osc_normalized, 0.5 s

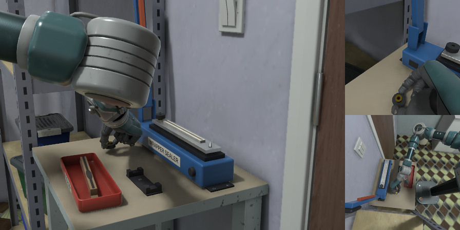R 515 75 25, -14 56 -82, 96 27 2, 11, tips 15 28 124, 16 65 125, 6 43 68, -10 41 61, -22 40 55. Base. Camera 117 -815 350, 53 81 -26, 84 -55 -1

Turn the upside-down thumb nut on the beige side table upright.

[-0.057, 0.017, 0.005, -0.507, -0.193, 0.185, 1.00, 0.000, 0.000, 0.000, 0.000, 0.000, 0.000, 0.000, 0.000, 0.000, 0.000, 0.000, 0.000, 0.000, 0.000, 0.000, 0.000, 0.000, 0.000]
